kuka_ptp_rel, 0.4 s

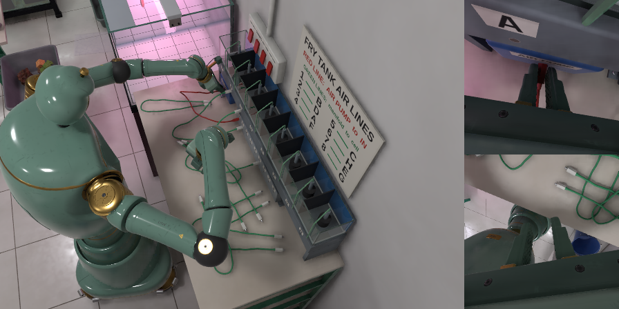R joints 110 69 -84 127 152 -111 82, 356 -243 255, -8 26 -96, 24 -93 -27, 26. L joints 72 16 -64 57 67 -70 41, 712 132 49, 52 -15 -84, -27 -96 0, 12. Torso joints 318. Base. Camera 46 -800 1351, 33 41 -85, 80 -60 2

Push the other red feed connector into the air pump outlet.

R: PTP_REL {A1 -0.34, A2 0.27, A3 0.26, A4 0.05, A5 -0.80, A6 0.45, A7 -0.61}
L: PTP_REL {A1 0.10, A2 -0.21, A3 0.06, A4 -0.55, A5 0.16, A6 0.12, A7 -0.43}
L: GRIP(26.1)
